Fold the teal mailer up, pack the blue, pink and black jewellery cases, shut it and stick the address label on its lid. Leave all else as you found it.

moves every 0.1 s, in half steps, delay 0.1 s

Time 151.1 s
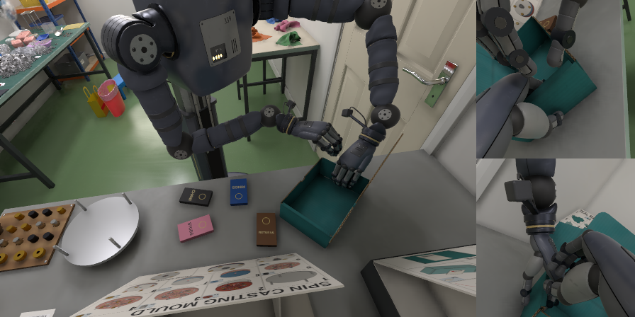C546 R563631379558574465563433461013t515533625i521561625m504561626r488562622l473564610e442627391 L573654369496600495577506563007t516451622i521429625m504430624r488431620l473430609e595555442

R484514479500490500500
R488518483500492500500
R497520495
R498522499
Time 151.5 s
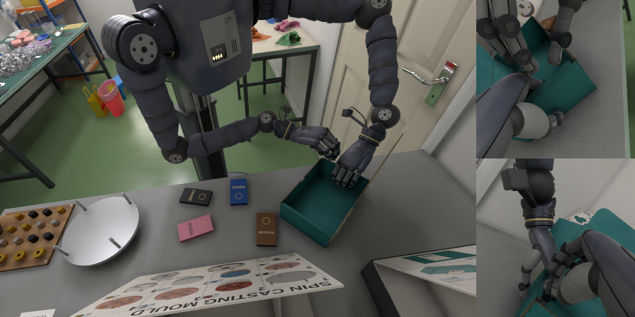C546 R561633376559574468565433465013t515533625i521561625m504561626r488562622l473564610e438627386 L573655369496600495577506563006t516451621i521429625m504430624r488432620l473430609e595555442

R498520499
R497520497t500497500 Lt502484493i500518495r500503499
R495522496e494500495
R495526496t499491502e494500495
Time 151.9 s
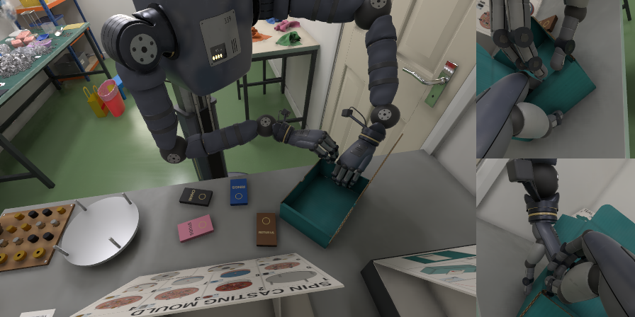C546 R561636376560574468565432465007t516539623i521561625m504561626r488562622l473564610e437627387 L573655369496600495577506563005t515450621i521430625m504431624r488432620l473430609e595555442

R495528496t498487503 Lt502483492m501506498l500502500
R497532495t498484505
R495536493t498479506
R496538492t497474507
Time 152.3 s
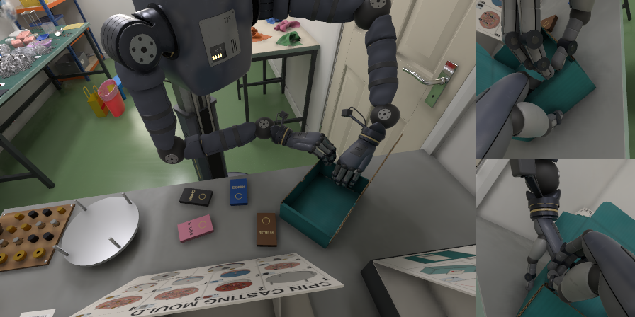C546 R560639376561573468564432465000t517547619i521561625m504561626r488562622l473564610e435627386 L573655370496600495577506563004t515450622i521431625m505432623r488433620l473431609e595555442

R496540492t496468508 Li499517495l500499500
R498540490t496463509
Rt495458509
Rt495453509
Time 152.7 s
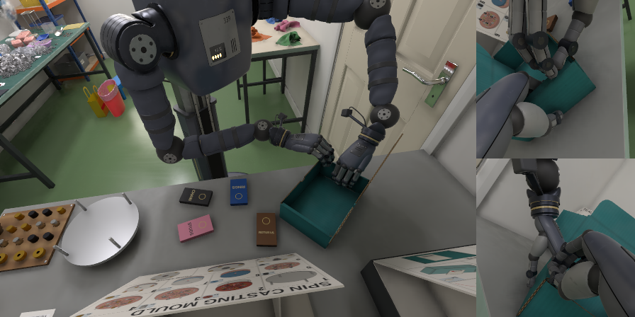C546 R559640377562572469563431465000t518552617i521562626m504561626r488562622l473564610e434627386 L573655370496600495577506563004t515450622i520431625m505432623r488433620l473431609e595555442

Rt494449508
Rt494447508 Lt503484493l500501500
R499542492t495448507 Lt503486494i500515495m500505499
R498546493 Lt503487495i500514496m500504499r500501500
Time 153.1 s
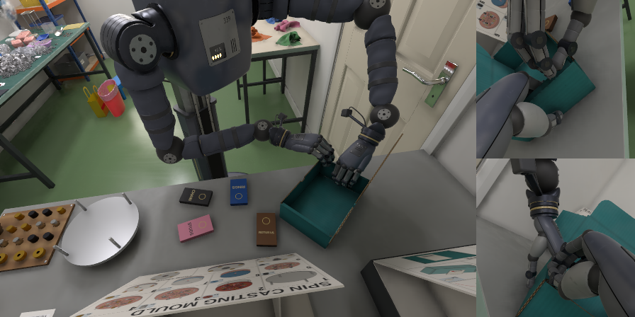C546 R559639376562572468563431465000t517550619i521562626m504561626r488562622l473564610e434627386 L573655370496600495577506563004t515450622i520431625m505432624r488433620l473431609e595555442

Rt496449505 Lt503488494
Lt502488494i501513496l500499500
R499546492t496448506 Li501512496m500503499
Rt497448506 Lt502488495
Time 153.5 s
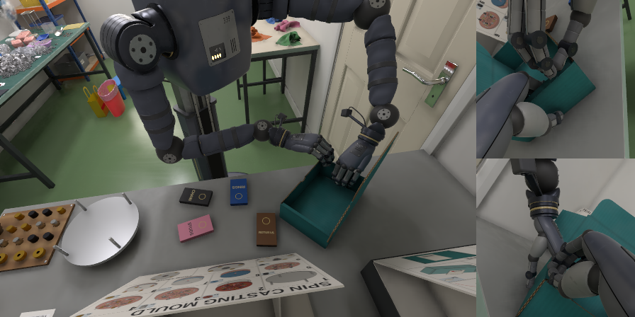C546 R559640376562572468563430465000t517550620i521562626m504561626r488562622l473564610e434627387 L573655370496600495577506563004t515451622i520431625m505432624r488433620l473431609e595555442

R499544492 Lt502487494i500513496m500504499l500501500
R503528493 Lt503486494i499514496
R509508492 Lt503485493
R512492494
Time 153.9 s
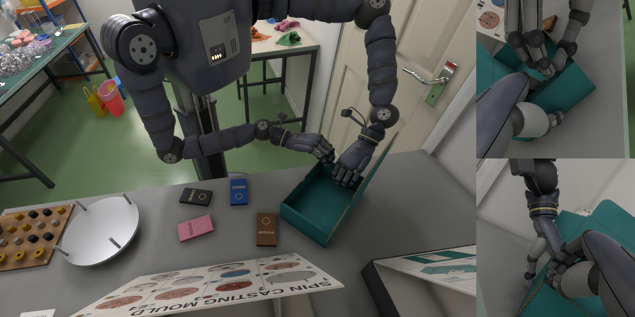C546 R559638376561572468563431465001t517546622i521561626m504561626r488562622l473564610e434627387 L573655370496600495577506563004t515451622i521431624m505432624r488433620l473432609e595555442

R513480497t497457502
R501472506t498464501e511500496 L500502500
R486466511t498474499e498498496
R465470490504500508500t498487499e481498485 L505500509500498500500
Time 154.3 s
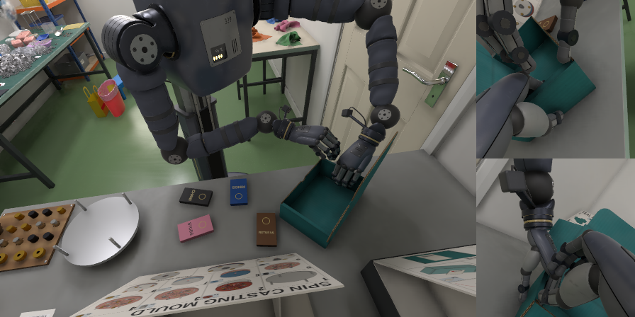C546 R561632376560574468565433465036t515511627i521561626m504561626r488562622l473564610e438628386 L573655370496600495577506563004t516450622i520431624m505432624r488433620l473432609e595555442

R448474466507500513500t500517500e468496466 L508500519
R438480455507500516500t500527499e460494455 L511498524500498500500
R438480453507500513500t501525499e461492450 L511496524500496500500
R438482453509502515500t501515498e464490453 L510498523500496500500
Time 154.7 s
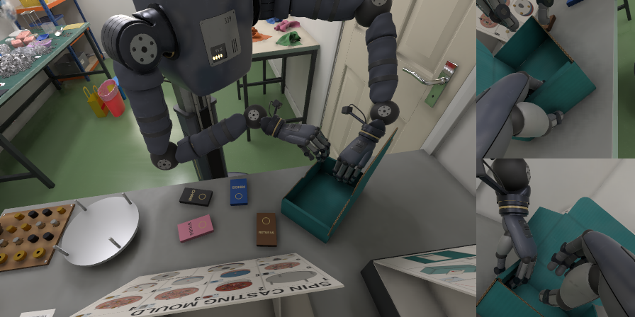C546 R549626369552581472571441462024t514522626i521561626m504561626r488562622l473564610e431627379 L575654374496600495576506564004t516450622i520431624m505432624r488433620l473432609e596554445

R438486453509504518500e466488457 L511500524500496500500
R438492453509506518500t500503499e466488462 L511500524
R438498453511510519500e470488468 L511500524500498500500
R438502453512512520500 L511500522500496500500e505506529
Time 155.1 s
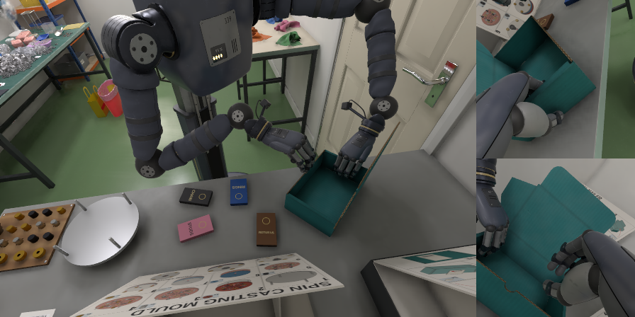C546 R534624359541588476576453455014t515533624i521561626m504561626r488562622l473564610e423624370 L577654379496600495575506566004t516450622i520431624m505432624r488433620l473432609e597553451

R439506451513514518500 L509500520e504508534
R439510451512516520500 L508500522500498500500e503504528
R442508454512516520500 L509500520500498500500e502498522
R463506470507510513500 L506500512e502498514
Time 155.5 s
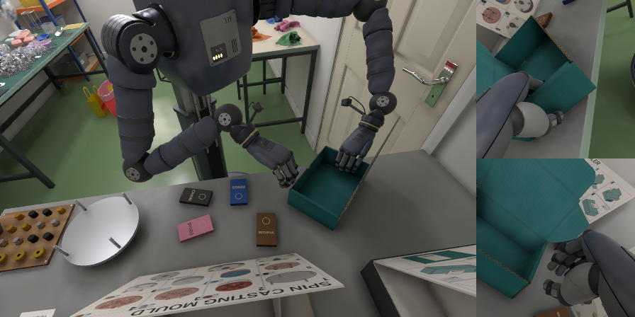C546 R520626348525595482576469443013t515533624i521561626m504561626r488562622l473564610e417621364 L579654384496600495573506568004t516450622i520431624m505432624r488433620l473432609e598554457

Le500500503
R498500499
R500500500500500500500
R500500500
L500500500t502488495i500512497
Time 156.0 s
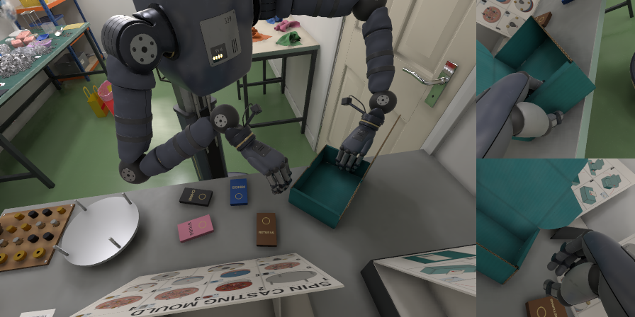C546 R517626346521596484576474440013t515533624i521561626m504561626r488562622l473564610e415621362 L580654385496600495573506568004t516450622i520431624m505432624r488433620l473432609e598554458

Lt501496498i500504499m500501499
Lt500501500i500499500m500499500r500499500l500499500
Lt500502500i500498500m500498500r500498500l500498500
Lt500503500i500497500m500497500r500496500l500496500
Lt500504500i500496500m500496500r500495500l500495500
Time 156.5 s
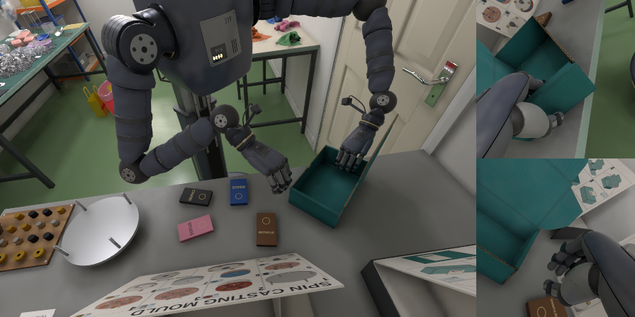C546 R517626346521596484576474440013t515533624i521561626m504561626r488562622l473564610e415621362 L580654385496600495573506568008t515453623i521429625m505431624r488432620l473431609e598554458

Lt500522501i500489500m500490500r500489501l500490500
Lt500524502i500491501m500493501r500492501l500494500
Li500496501m500497501r500497501l500498500
Lt500510501i500502501m500503501r500503500
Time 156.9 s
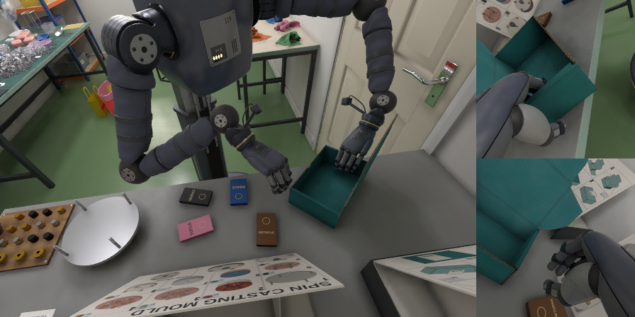C546 R517626346521596484576474440013t515533624i521561626m504561626r488562622l473564610e415621362 L580654385496600495573506568033t515469624i521420625m505422624r488422621l473422610e598554458

Lt500505500i500505500m500505500r500504500
Li500506500
hold
hold
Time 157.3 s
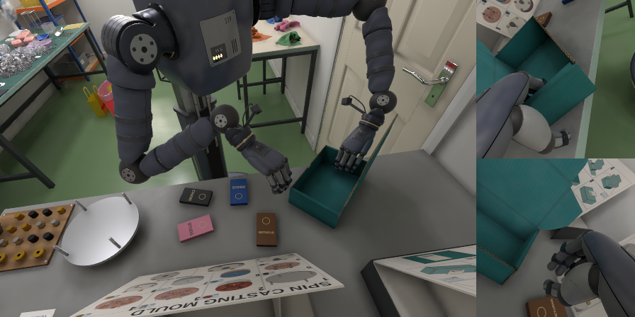C546 R517626346521596484576474440013t515533624i521561626m504561626r488562622l473564610e415621362 L580654385496600495573506568040t515479624i521423626m505426625r488425621l473423610e598554458

R500496500 L500498500
R500486500e500486503 L500486500e500484500
R500470500e500468503 L500470500e500468500
R500456500e502460501 L500456500e500456500
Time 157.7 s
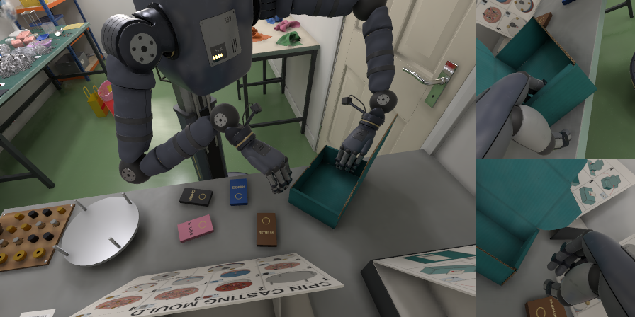C546 R517625346521596484576474440013t515533624i521561626m504561626r488562622l473564610e415620362 L580653385496600495573506568039t515480624i521426626m505426625r488426621l473423610e598553458

R500448500e507460498 L499448502e500450503
R500452500e505460497 L499450502e500452503
R500460500e500460500 L500460500e500460500
R499462502e499460502 L501462498e500462500
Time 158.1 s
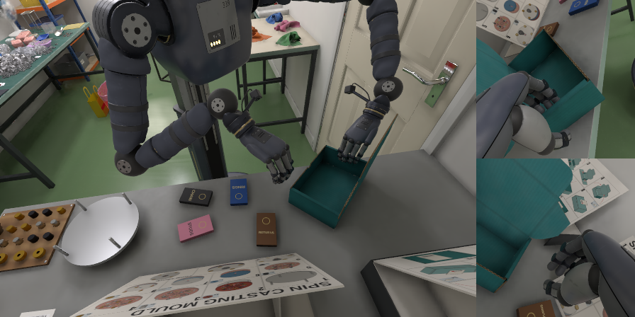C546 R517614345521596484576474440013t515533624i521561626m504561626r488562622l473564610e416611362 L579642385496600495573506568039t515480624i521426626m505426625r488426621l473423610e598542459

R499462502e500460500 L500462500e500462500
R500464500e500460500 L500462500e500462500
R500472500e495460503 L500472500e500468497
R500486500e492474504 L500488500e498484496
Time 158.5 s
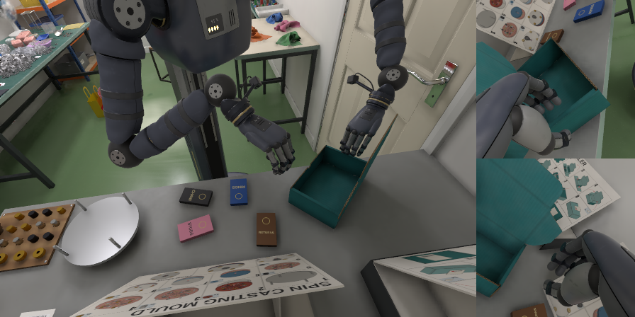C546 R517606346521596484576474440013t515533624i521561626m504561626r488562622l473564610e416602362 L580634385496600495573506568039t515480624i521426626m505426625r488426621l473423610e598534459

hold
hold
hold
L500498500
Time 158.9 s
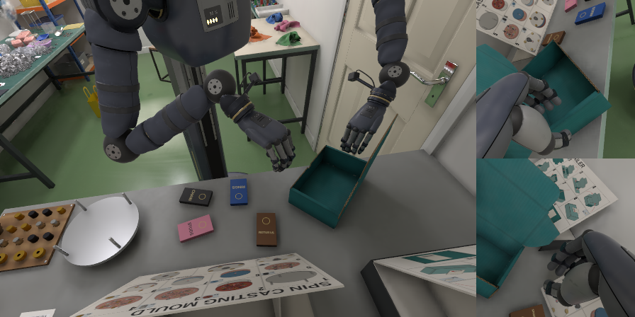C546 R517604346521596484576474440013t515533624i521561626m504561626r488562622l473564610e415598362 L580632385496600495573506568039t515480624i521426626m505426625r488426621l473423610e598532458

R497500500t500496500i500503500m500504500r500503500l500503500 L500496503499498502500
R485510509502492504500t500488500i500511500m500512500r500510500l500512500 L518474519494490508500
R472522519502482507500t500480500i500520500m500518500r500519500l500516500 L537452540487482513500
R466526524504476508500t500477500i500523500m500521500r500518500l499522500 L544442548484476513500
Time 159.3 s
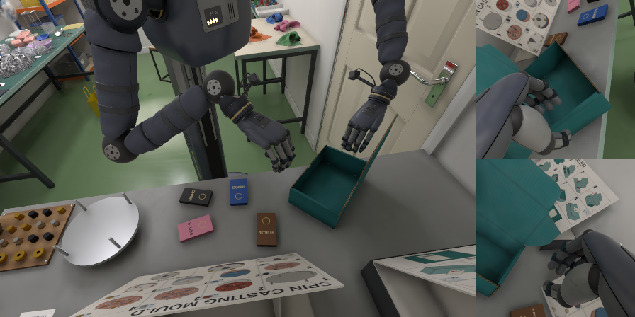C546 R516605346520597485577475442021t515529624i521565626m504565626r488565622l473567610e413598362 L581630386494600493571509570039t515480624i521426626m505426625r488426621l473423610e598531462

R464526525504476508500m500516500r500513500l500516499 L538448549484474513500
R464526522504478508500r500510500 L525462539487470510500
R464528520502476510500 L514478527489466507500
R465528518502476510500 L506488521491464505500
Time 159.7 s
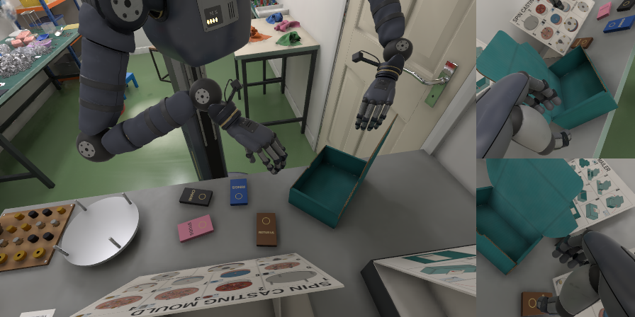C546 R508611352516598490588481456065t515507624i521587626m504586626r488584622l473587610e402591357 L589619396488597480554524581039t515480624i521426626m505426625r488426621l473423610e597530484

R465528521504478508500 L502492520493464502500
R466528524504478508500 L499494520492464501500
R467526522504476508500 L498496519492464501500
R465530521505476509500 L496498517494464501500
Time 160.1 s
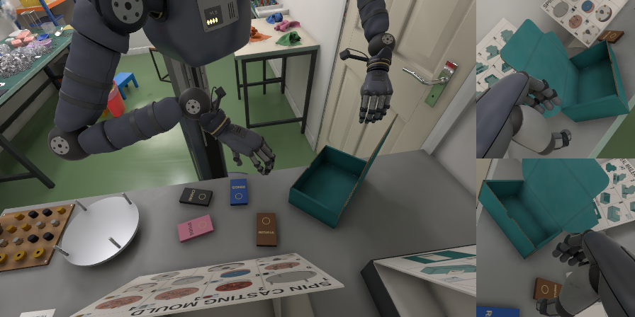C546 R500617356510599494595488472066t515506624i521587626m504587626r488588622l473586610e393583353 L590617400493595470529530591039t515480624i521426626m505426625r488426621l473423610e593531497

R466532519504478508500 L496498512494464501500
R472532516502482507500 L497500510494470501500
R479528514502484507500 L496502512494476501500
R482526513502486507500 L495500509496478499500
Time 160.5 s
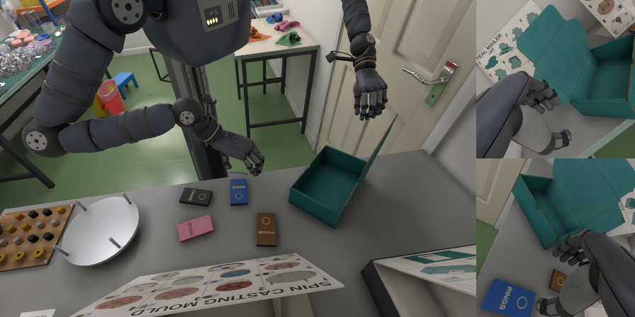C546 R492624361505600498599495488066t515506624i521587626m504587626r488588622l474586610e387576348 L590616403501594466504534594039t515480624i521426626m505426625r488426621l473423610e587535507

R483530512502488504500 L497500510497478500500
R484536510502490504500 L498500509496476499500
R485542509502492504500 L497500510496474499500e477522522
R491548505502494501500 L494500511494470501500e482516516
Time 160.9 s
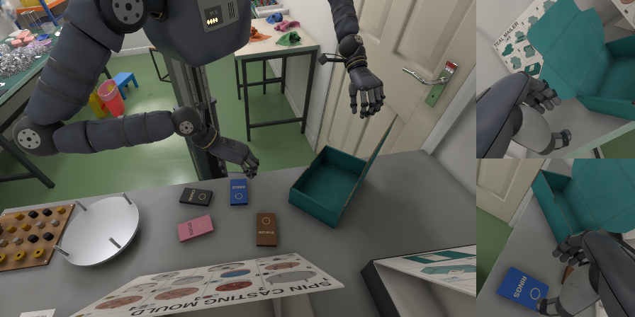C546 R488631364501600500600499498066t515506624i521587626m504587626r488588622l474586610e386574346 L589616405507593464488537592039t515480624i521426626m505426625r488426621l473423610e581541514

R495554503 L496500512494466501500
R499558502500498500500 L494500513494464501500
R500558500 L496500512493462499500
R500540500 L495500509496474499500
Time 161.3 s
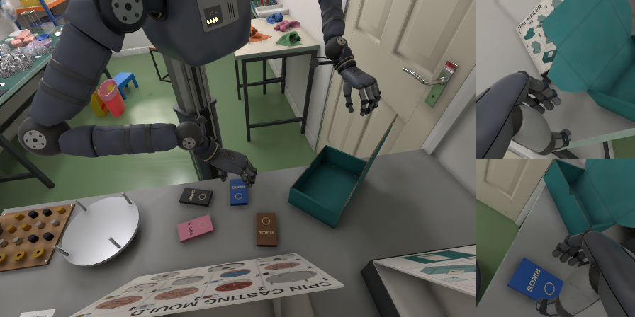C546 R487643365500600500600500501066t515506624i521587626m504587626r488588622l474586610e386576349 L588616408516591463465541584039t515480624i521426626m505426625r488426621l473423610e578545517

hold
R500502500 L500500500500498500500
hold
Rt500503500i500499500m500498500r500499500l499503499
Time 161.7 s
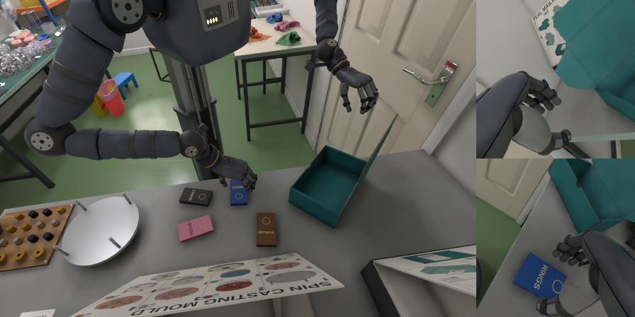C546 R487648364500600500600500502066t515506624i521587626m504587626r488588622l474586610e387577350 L588616409521590463455543579039t515480624i521426626m505426625r488426621l473423610e576547518

R500516500t500506500i500496500m500495500r500496500l499499499
R500536497t500506500l499499499
R500536497t500505500i500496500m500495500r500496500l499500499
R500522500t500505500i500495500m500495500r500495500l499503498
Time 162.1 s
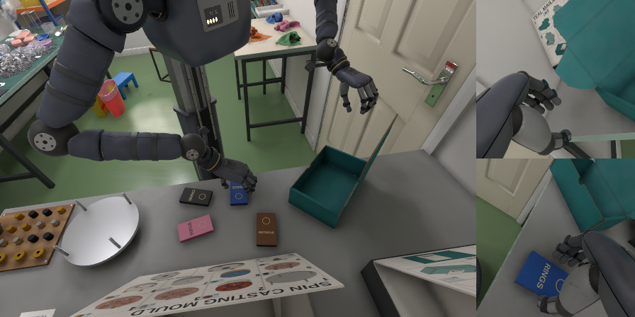C546 R487652364500600500600500502058t515511624i521584626m504583626r488585622l473583611e388579351 L588616409521591463455542579039t515480624i521426626m505426625r488426621l473423610e576547518

R500510500t500504500i500495500m500499500r500495500l499503498
Rt500499500i500495500r500495500l499508498
Rt500503500i500499500m500498499r500494500
Rt500509499i500497499m500496499r500499499 L500500500
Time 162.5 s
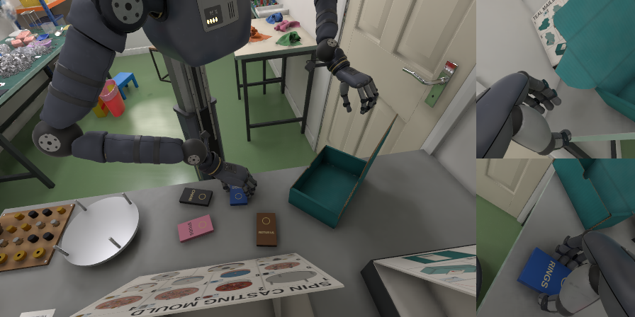C546 R487655364500600500600500502054t515512624i521581626m504582626r488581622l473583611e389580352 L588616409521591463455542579039t515480624i521426626m505426625r488426621l473423610e576547518

Rt501516498i500495499m500495499r500499499
Rt501516498i500494499r500498499
Rt500516498i500493499m500495499r500498500
hold
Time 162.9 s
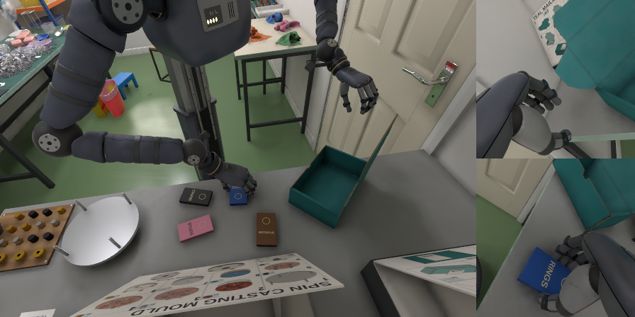C546 R487655364500600500600500502051t516514624i521580625m504580625r487580622l473590609e389580352 L588616409521591463455542579039t515480624i521426626m505426625r488426621l473423610e576547518

hold
R500476500
R500448500
R500422500500502500500
R504406501
